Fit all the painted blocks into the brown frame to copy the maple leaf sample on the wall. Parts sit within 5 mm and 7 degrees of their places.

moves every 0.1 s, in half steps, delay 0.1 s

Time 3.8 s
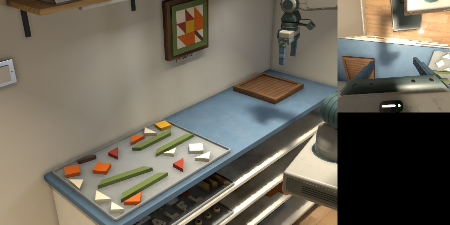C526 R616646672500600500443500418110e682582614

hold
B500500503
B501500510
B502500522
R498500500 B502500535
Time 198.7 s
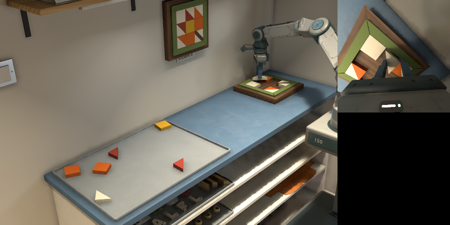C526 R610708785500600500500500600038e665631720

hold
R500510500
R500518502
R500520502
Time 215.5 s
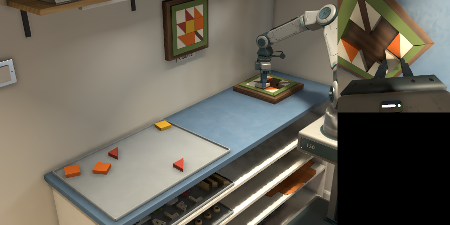C526 R610709756500600501499501400038e666612700

R500500500
R500508500
R500516500500498502500e509514507
R502520498e509516509
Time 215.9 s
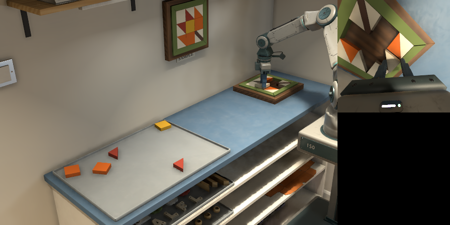C526 R610711756499600501499501400038e667613700

R501516496e507510505
R499508496
R500504498
hold
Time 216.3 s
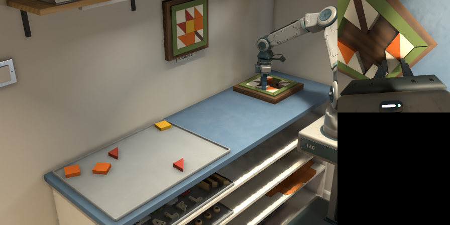C526 R610712755499600501499501400038e668615701

hold
hold
R500498500500500500531
hold
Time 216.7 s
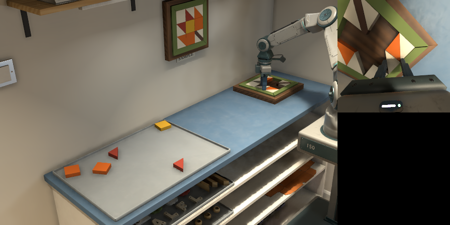C526 R610712755499600501499501400062e668615701

hold
hold
R500492500
R500476498
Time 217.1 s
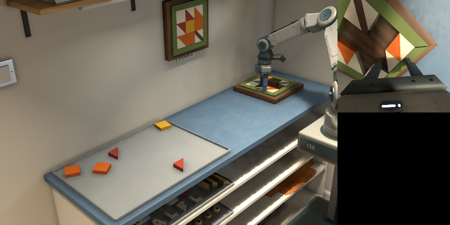C526 R610711756499600501499501400069e668614701

R484466486e503488493
R458466466e495490495
R431476444500502500500
R412488424500504498500
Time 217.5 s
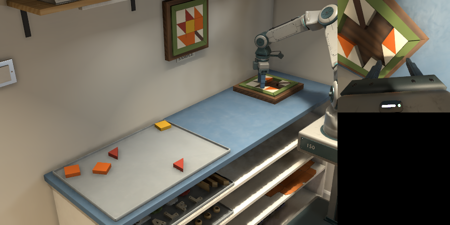C526 R600705747499600501498501400069e666612699

R400496414
R398502412500504500500
R398502414500506500500
R398502414500506500500
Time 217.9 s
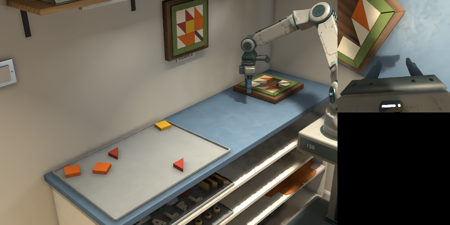C526 R579706730500600501495501400069e653608697

R396502412500506500500
R398502412500506500500
R398502412498506500500e418502478
R398504414498506500500e421514484
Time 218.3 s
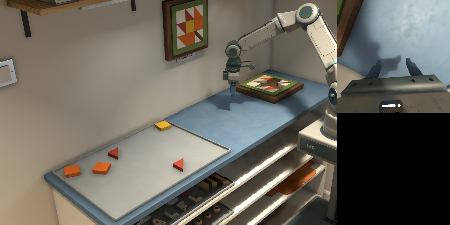C526 R561706714500600500491500400069e637609693

R396502414500508500500e426526489
R398502414500508500500
R398502412500506500500
R398502412500506500500
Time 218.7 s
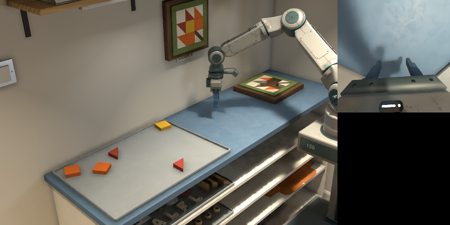C526 R540706696501600500486500401069e621614690

R398504414500506500500
R398504414500506502500
R398502414500506502500
R398502412
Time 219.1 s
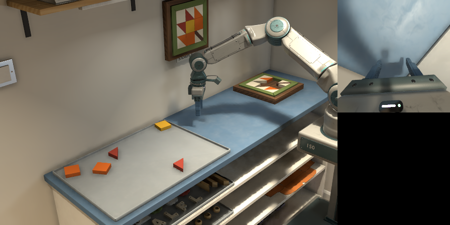C526 R517707676500600500481500402069e603621681

R403502417500504500500
R414504428
R433502443500504502500
R451502459
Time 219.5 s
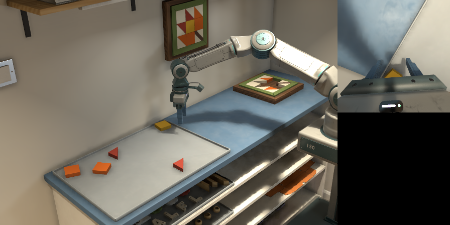C526 R502708663501600500479500402069e587630669

R472500476
R488500490500500500500
hold
hold
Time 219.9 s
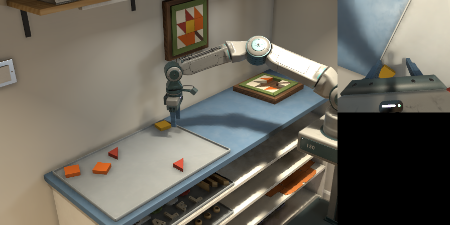C526 R498708660501600500479500402069e584633665

hold
B502500500
B509500500
B519500500
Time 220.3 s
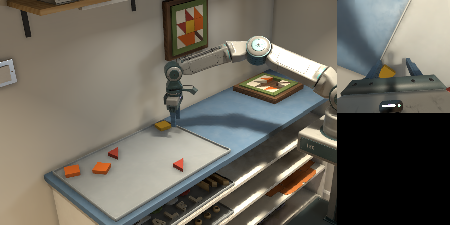C526 R497707659500600500479500402069e583633665

R498500498 B530500500
B540500500
B549500501
B557500501
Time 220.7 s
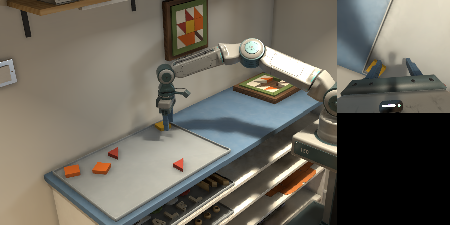C526 R486707649500600500479500402069e572633654

B563500501
B568500500
B571500500
B573500500
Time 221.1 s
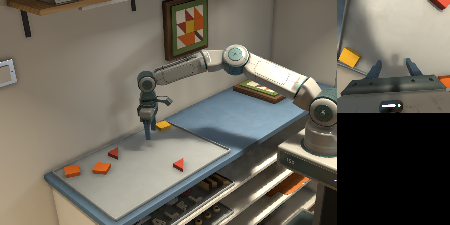C526 R467708630500600500479500402069e553633635

B572500500
B571500500
B568500500
B564500500
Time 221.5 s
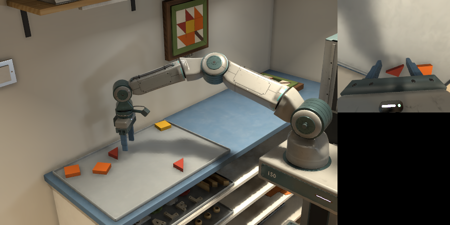C526 R443708608501600500479500402069e532633615

B557500500
B550500500
B541500500
B532500500
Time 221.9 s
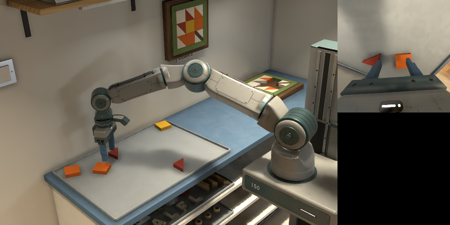C526 R429708594501600500479500402069e517633601

B521500500
B511500500
hold
hold
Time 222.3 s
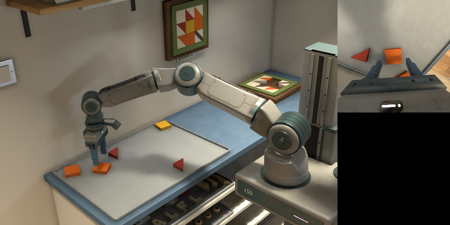C526 R426708591501600500479500402069e512633596

hold
hold
R502512500
R502526500
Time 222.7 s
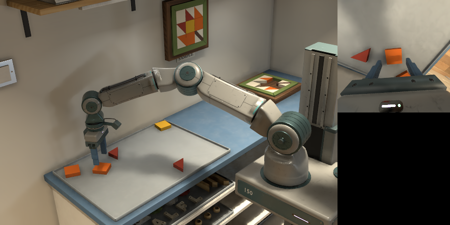C526 R427709591501600500479500402069e513633597

R502540500
R500542498
R502532498
R500518500
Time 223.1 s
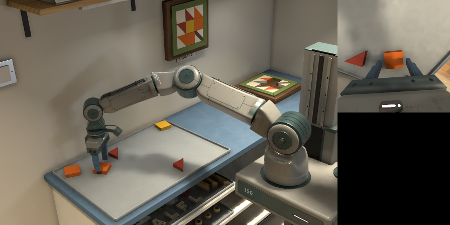C526 R427716591501600500479500402069e512636598

R500506500
hold
hold
R500500500
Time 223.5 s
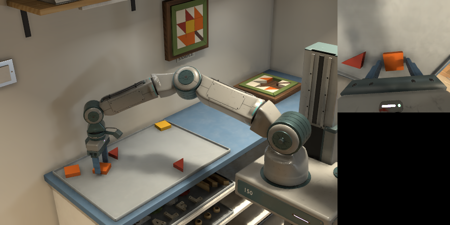C526 R427717591500600500479500402069e512637598

R500500500500500502482
hold
hold
hold
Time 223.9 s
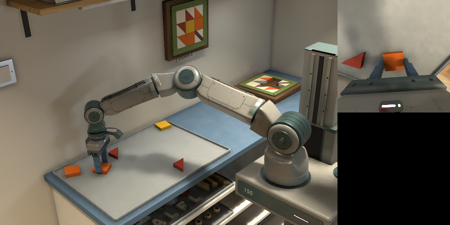C526 R427717591500600500479500402055e512636598

R500496500
R500482500500500500496
R502466502
R518448515
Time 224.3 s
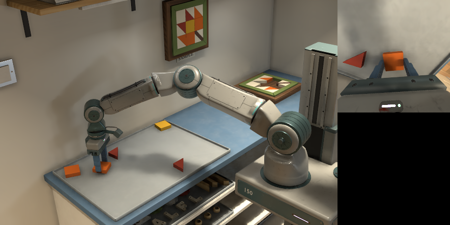C526 R427712592500600500479500402055e513635598

R538440535500502500500
R568452563500506500500
R589476582500510498500
R603492594500512498500
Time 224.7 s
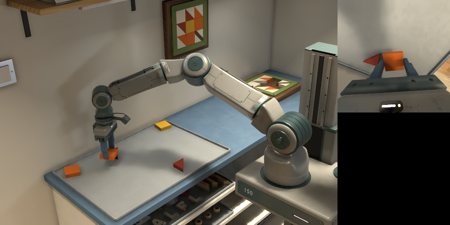C526 R441705605500600500474500403055e524624607

R605498594498514498500e589454557
R605500594498516500500e590456549
R605500594500518500500
R605500594500518498500
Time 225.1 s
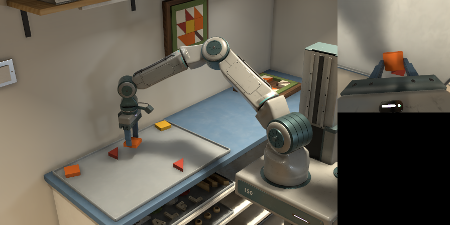C526 R463705624499600500463500407055e543615618

R605500594500518498500
R603500594500518500500
R603500594500520500500
R603500594500520500500
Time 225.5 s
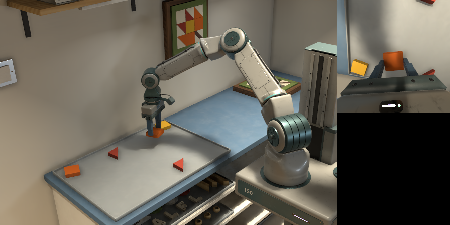C526 R481705641499600500453500412055e560611624

R605500594500520500500
R605500594500518498500e580502524
R603500594500518498500e580510524
R603502594500518500500
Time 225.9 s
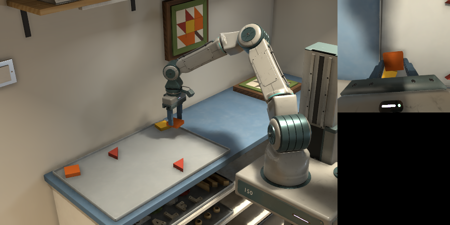C526 R505705663500600500440499420055e577611629

R603500594500518500500
R603498594502516500500
R601500592500514500500
R593502583500512500500
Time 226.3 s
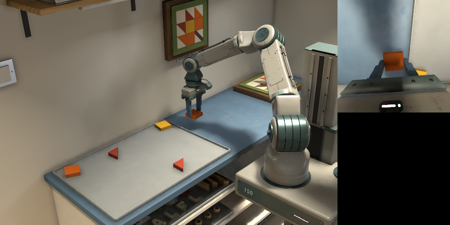C526 R526705682499600499432499427055e590613632

R579502571500510500500
R556500552
R540500537
R519500519502502500500
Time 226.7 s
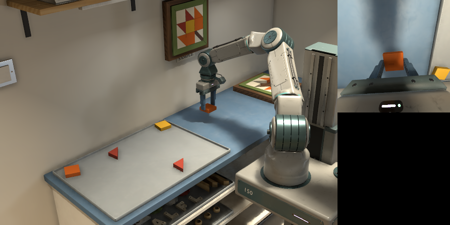C526 R536705691499600500429499429055e596617634

hold
hold
hold
hold
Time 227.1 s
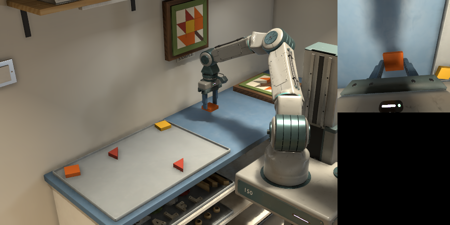C526 R537705692499600500429500430055e597617634

Re487488494
Re476480489
Re474480490
hold
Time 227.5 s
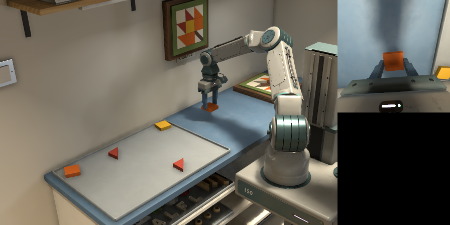C526 R537705692499600500429500430055e593614632

hold
hold
B499500500
B494500500
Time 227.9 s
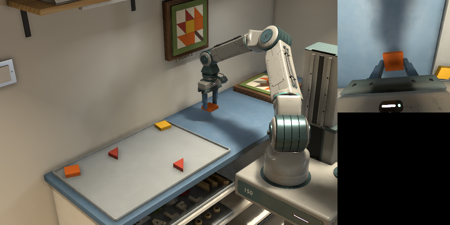C526 R537705692499600500429500430055e593613632

B486500500
B477500500
B468500500
B460500500
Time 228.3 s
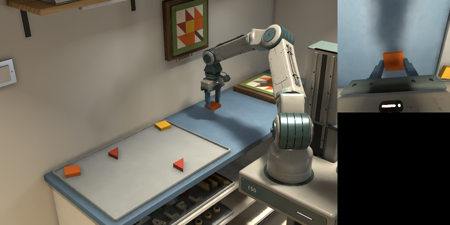C526 R544705699499600500429500430055e599613638

B452500500
B446500500
B440500500
B435500500
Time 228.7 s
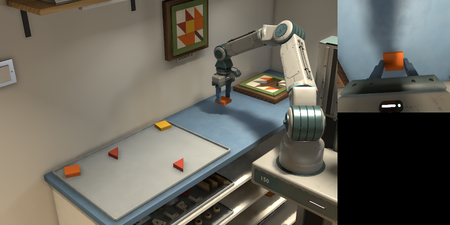C526 R561705715499600500429500430055e614613653

B430500499
B427500499
B426500500
B425500500
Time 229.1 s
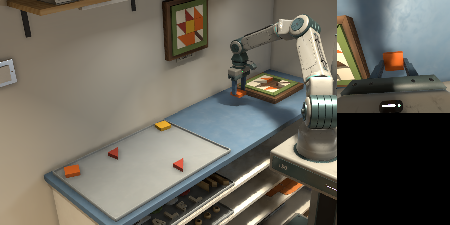C526 R582705736499600500429500430055e635614673

B425500500
B425500500
B428500500
B431500500
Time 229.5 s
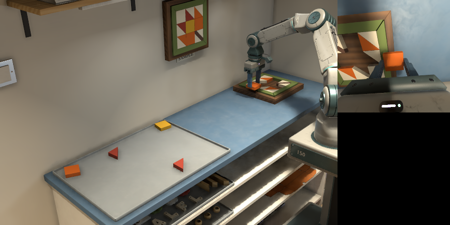C526 R604705756499600500429500430055e657614694

B436500500
B441500500
B447500500
B454500500
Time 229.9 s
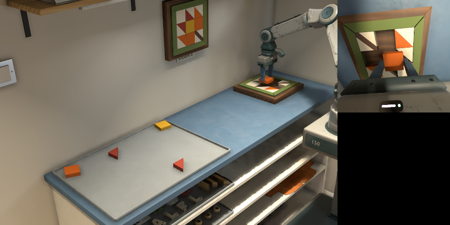C526 R621705773499600500429500430055e675614711

B461500500
B469500500
B478500500
B487500500
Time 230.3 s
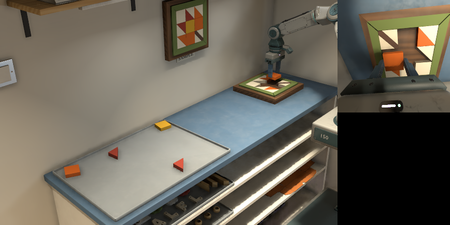C526 R629705780499600500429500430055e685614720

hold
hold
hold
hold
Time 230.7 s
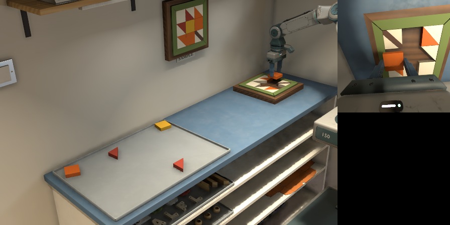C526 R630705781499600500429500430055e686614721

hold
R499510496
R497518494e505512507
R497518494500502498500e508518511
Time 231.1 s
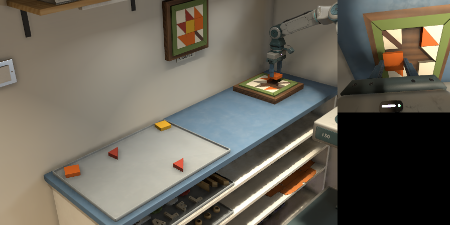C526 R630707781499600500429500430055e686614721

R497512496e507516509
hold
hold
hold
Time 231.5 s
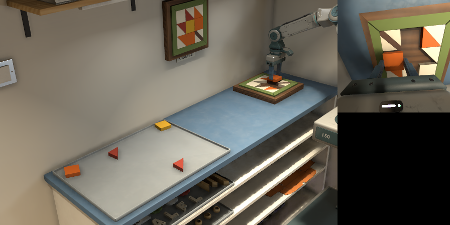C526 R629709780500600500428500431055e687616723

R500508500
R502518500498500500500e509518509
R502520500e514522512
R502514502e514520510
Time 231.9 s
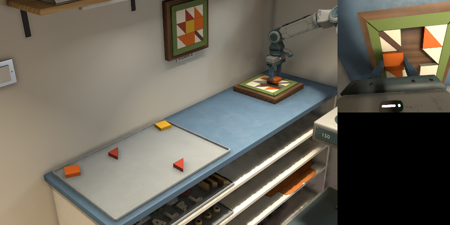C526 R630711780500600499428500431055e688619724

R500508502
hold
hold
hold
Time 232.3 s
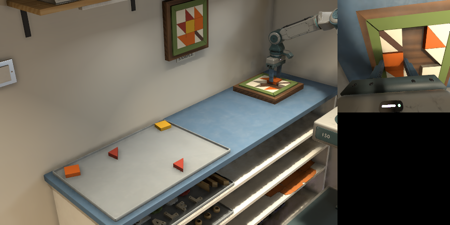C526 R630712780500600499428500431055e689621725

R500500498500498500510
R500500498500498500508
hold
hold
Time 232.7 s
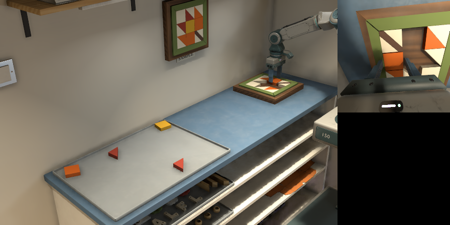C526 R630712780500600499429500430063e689621725

R500490500
R500476500
R484464488500502500500
R455466466500504500500
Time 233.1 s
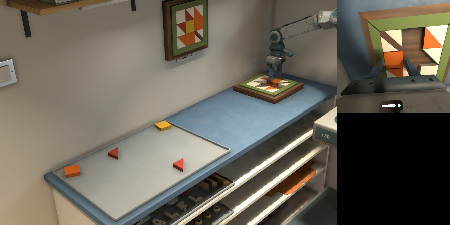C526 R629708780500600499428500430063e689619724

R423476445500506500500
R400488428500512500500
R391498421500516500500
R386502416500520500500
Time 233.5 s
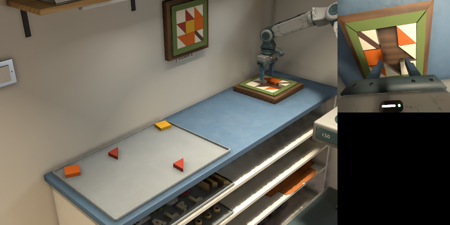C526 R610705766500600499423500436063e679614721

R387502418500522500500e428498491
R387502418500524500500e428506493
R389504418500526500500e424508489
R389502418502528500500
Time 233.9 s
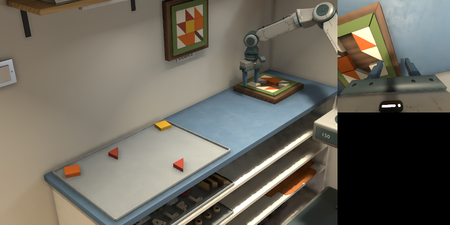C526 R587706749500600499413500450063e663615719

R387502418502528502500
R387502418500528502500e414518478
R387502418500526500500e416534482
R389502418500526500500e411534473
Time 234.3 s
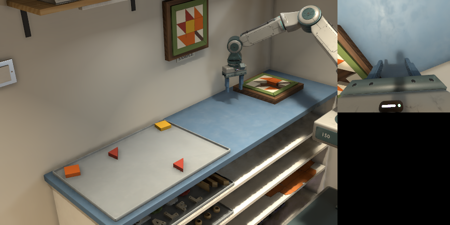C526 R564706733500600500405500468063e645618715

R386502416500524500500
R386502416500522502500
R395504423500520502500
R407502433502516502500
